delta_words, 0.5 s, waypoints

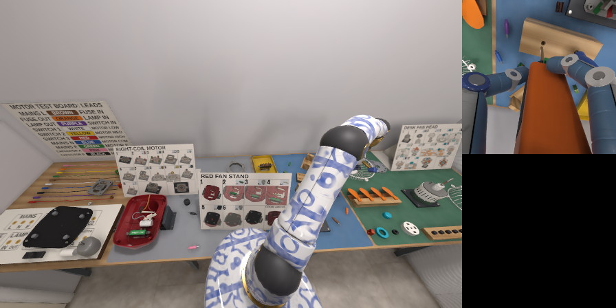R 531 584 469, 0 100 2, -97 0 24, 35, tips 0 -20 144, 26 3 145, -23 19 144. Base. Head -15 45. Camera 1612, 0 71 71, 100 0 0

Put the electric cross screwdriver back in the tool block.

R left 1 down 33 ccw 1 tipleft 1 close 14t499521489i466488479m528485483 B500500500 E501500
